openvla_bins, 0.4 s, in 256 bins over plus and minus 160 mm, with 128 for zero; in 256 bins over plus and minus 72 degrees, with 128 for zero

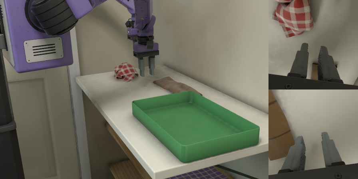R 53 -70 1362, 6 95 31, -94 16 -31, 33. L 26 -161 1504, 5 95 31, 94 -15 31, 22. Base. Camera 426, -5 -95 -31

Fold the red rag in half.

125 128 130 128 128 128 89 128 128 128 128 128 128 59 128 128 128
